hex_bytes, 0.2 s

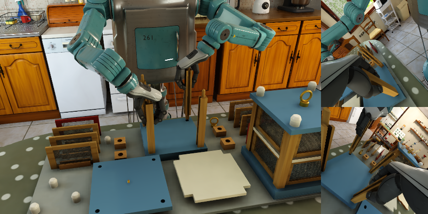R -42 423 697, 0 100 3, 99 -1 17, 17, tips 14 28 124, 21 59 125, 5 60 125. L 88 397 894, 0 100 1, 97 0 26, 17, tips 13 -27 124, 20 -58 125, 4 -60 125. Base. Camera 591, -1 48 88, 100 3 0

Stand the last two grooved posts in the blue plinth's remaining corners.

800800800800800800FB0800800800800800800800800800806805813800800800FB3800800800800800800800800800800800800
